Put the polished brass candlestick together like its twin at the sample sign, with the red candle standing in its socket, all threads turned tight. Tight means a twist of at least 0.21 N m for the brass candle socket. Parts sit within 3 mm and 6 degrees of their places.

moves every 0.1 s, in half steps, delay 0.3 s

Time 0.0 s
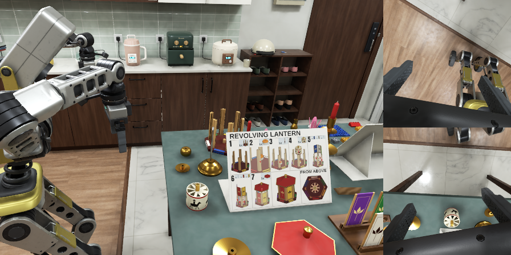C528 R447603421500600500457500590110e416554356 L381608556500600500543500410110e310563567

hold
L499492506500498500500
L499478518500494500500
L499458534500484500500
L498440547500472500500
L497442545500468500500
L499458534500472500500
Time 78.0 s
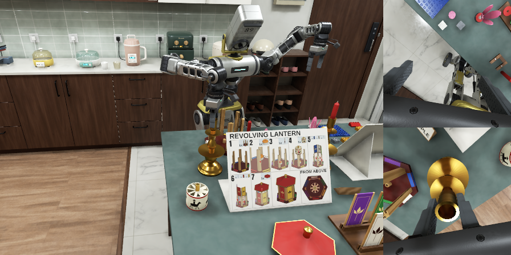C528 R527626498501600501458501409032e477576550 L674594616500600500423500436110e671558685

R500500500500480500511
R500500500500456500500
R500500500500424500500
R499500502500396500500e501502498
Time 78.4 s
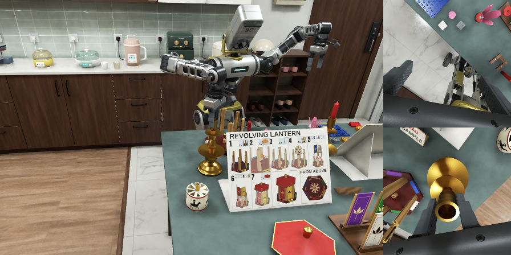C528 R527626498501600501448501415032e477576550 L674594616500600500423500436110e671558685

R497502501500384500500
R500500500500380500500
R500500500500380500500e501504498
R500500500500380500500
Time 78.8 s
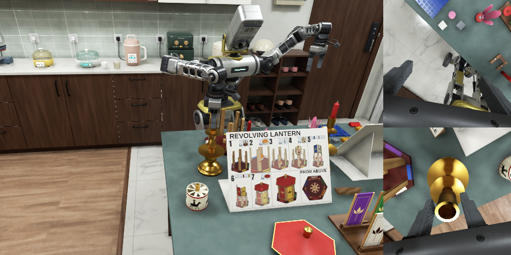C528 R527626498500600501497501400043e477577549 L674594616500600500423500436110e671558685

R500500500500380500500
R498500499500382500500
R499500497500382500500e500500500
R501500498500380500500
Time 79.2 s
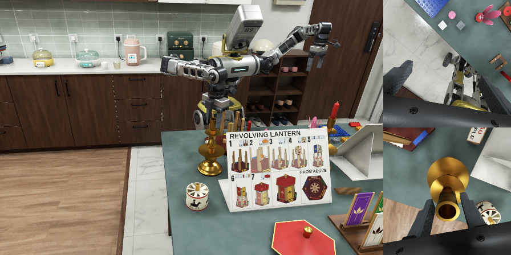C528 R527626498499600501576501435043e477578549 L674594616500600500423500436110e671558685

R503500499498380499500
R500502500500380500500
R500500500500380500500e496502502
R502500501500380500500
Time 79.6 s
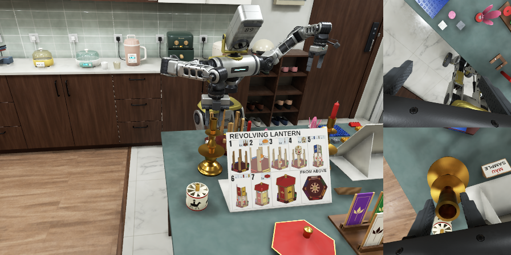C528 R527626497499600500599501517043e477579549 L674594616500600500423500436110e671558685

R502498501500380500500
R500500500500380500500
R500500500500380500500e496502502
R500502500500380500500
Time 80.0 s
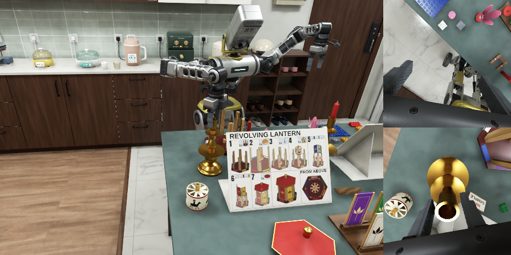C528 R527626497500600499550501587043e476580549 L674594616500600500423500436110e671558685

R500500500498380499500
R500500500500382500500e496504502
R500500500500382500500
R502498501500380500500
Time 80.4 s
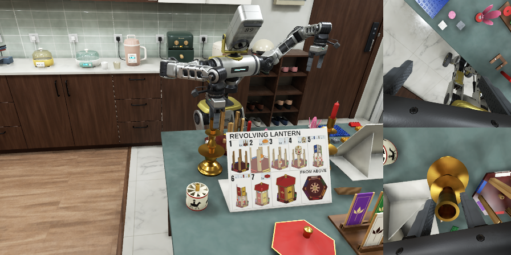C528 R527626497501600499464501593043e476582549 L674594616500600500423500436110e671558685

R500500500498380499500e501502498
R498500499498380499500
R499500502500380500500
R499502502500388500500
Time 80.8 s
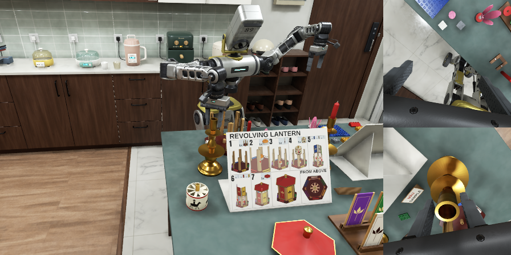C528 R527626498502600500405501532043e476583548 L674594616500600500423500436110e671558685

R500500500500430500500e499498502
R500500500500474500500
hold
hold
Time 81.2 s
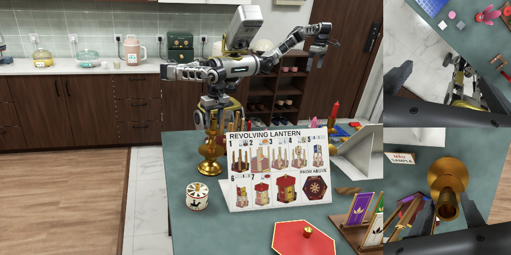C528 R527626498501600501414502448043e476584548 L674594616500600500423500436110e671558685

R500500500500520500460
R500500500500544500460
R500500500500576500468
R500500500500604500500e499494502
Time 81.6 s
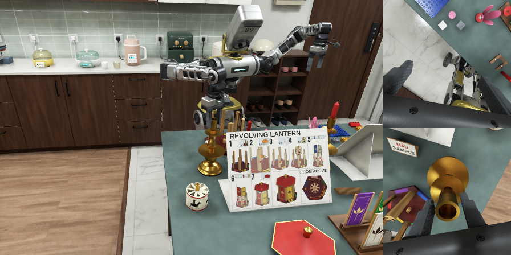C528 R527626498501600501421502439043e476583548 L674594616500600500423500436110e671558685

R500500500500618500500
R500500500500620500500
R500500500500620500500e499494502
R500500500500620500500
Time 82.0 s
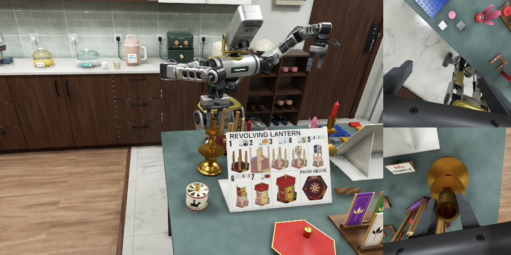C528 R527626498502600500401502487032e476583548 L674594616500600500423500436110e671558685

R500500500500620500500
R500500500502620501500e502494501
R500500500502620501500
R500500500502620501500
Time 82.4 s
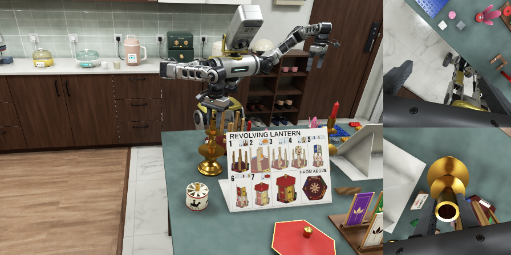C528 R527626498501600499427502568032e476582549 L674594616500600500423500436110e671558685

R500500500502620501500e504492500
R500500500500620500500
R500500500501620498500
R500500500501620498500e502492501
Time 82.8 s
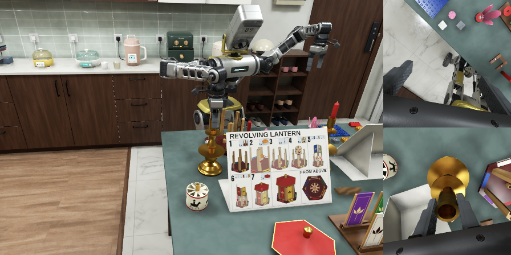C528 R527626497500600498506502600032e476581549 L674594616500600500423500436110e671558685

R500500500501620498500
R500500500501620498500
R500500500501620498500
R500500500501620498500e504490500
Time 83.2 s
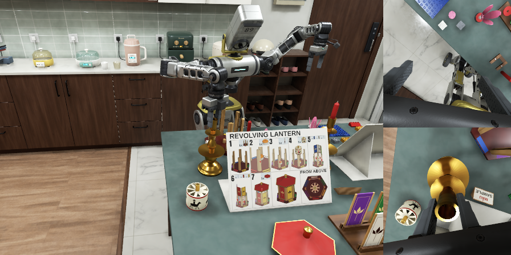C528 R527626497499600499581502558032e477580549 L674594616500600500423500436110e671558685

R500500500500620500500
R500500500500620500500
R500500500500618500500
R500500500500620500500e501490503
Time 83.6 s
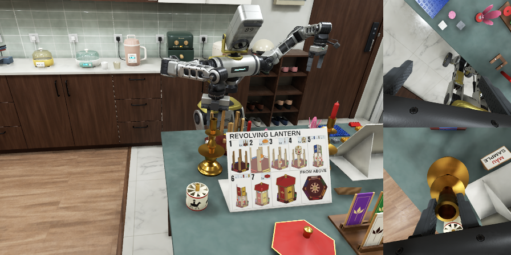C528 R527626497499600500597501474032e477579549 L674594616500600500423500436110e671558685

R500500500500620500500
R500500500500620500500
R500500500500620500500e498494503
R500500500500612500500
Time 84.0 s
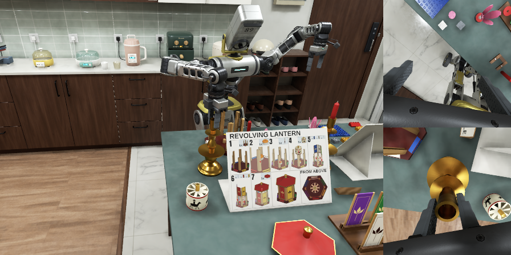C528 R527627498500600501542501409032e477577549 L674594616500600500423500436110e671558685

R500500500500570500500
R500500500500526500500
hold
hold
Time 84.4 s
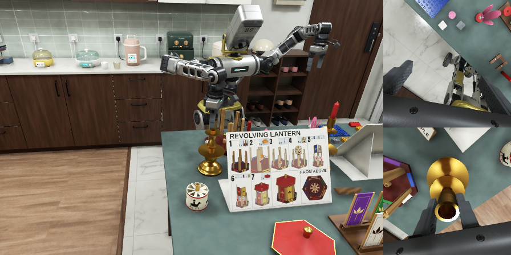C528 R527627498501600501458501409032e477576550 L674594616500600500423500436110e671558685

R500500500500480500511
R500500500500456500500
R500500500500424500500e503498499
R500500500500398500500
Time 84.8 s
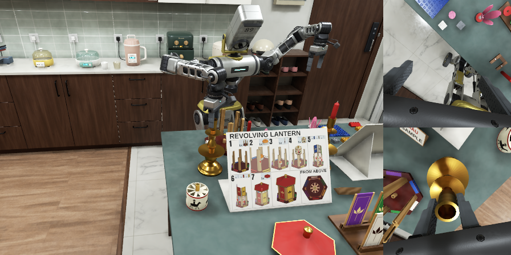C528 R527627498501600501448501415032e477576550 L674594616500600500423500436110e671558685

R500500500500384500500
R500500500500380500500
R498500499500380500500e501504498
R500500500500380500500
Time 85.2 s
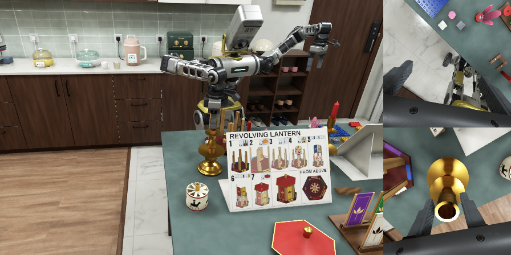C528 R527626498500600501497501400043e477576550 L674594616500600500423500436110e671558685

R500500500500380500500
R500500500500380500500e498504499
R500500500500380500500
R500500500500380500500
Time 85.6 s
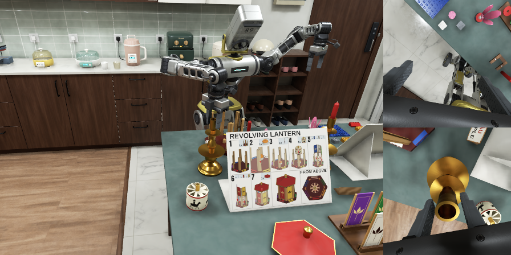C528 R527626498499600501575501434043e477578549 L674594616500600500423500436110e671558685

R500502500500380500500e497504501
R501500498500380500500
R501500498500382500500
R500500500500382500500e497504501
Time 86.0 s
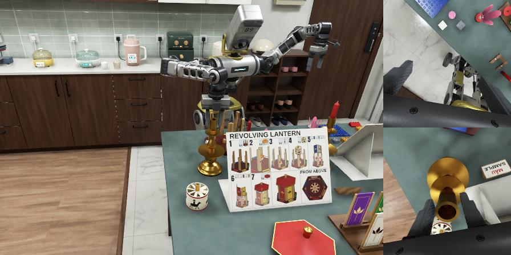C528 R527627498499600500599501517043e477580549 L674594616500600500423500436110e671558685

R500500500500380500500
R502498501498380499500
R500500500500380500500e497504501
R500500500500380500500
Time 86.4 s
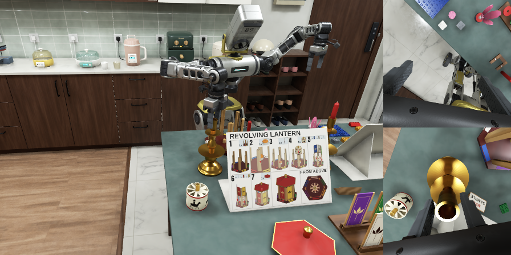C528 R527627497499600499550501587043e476581549 L674594616500600500423500436110e671558685

R500500500500380500500
R499502502500380500500e497504501
R500500500500380500500
R500500500498380499500
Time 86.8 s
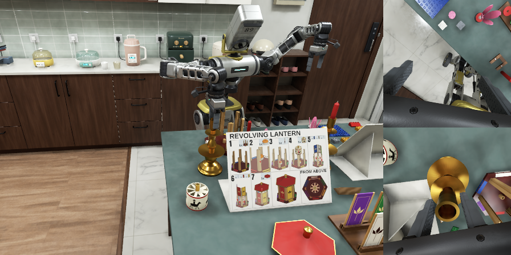C528 R527626497501600499464502593043e476582549 L674594616500600500423500436110e671558685

R500500500500380500500e500502500
R500500500500382500500
R502498501500382500500
R500500500500388500500
